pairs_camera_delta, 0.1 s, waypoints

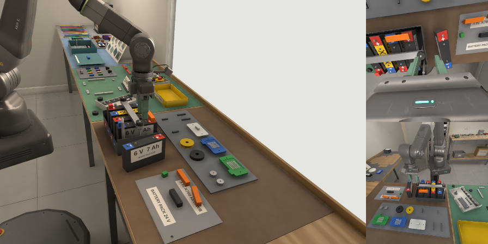R -140 -33 903, -7 88 48, 41 46 -79, 40. Base. Camera 1433, 8 -87 -48

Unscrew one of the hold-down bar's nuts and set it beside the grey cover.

position x=-12 y=-4 z=+15 rotation rx=+0.0 ry=+2.4 rz=+2.0 | base forward=+1 left=+0 turn_left=+0.0
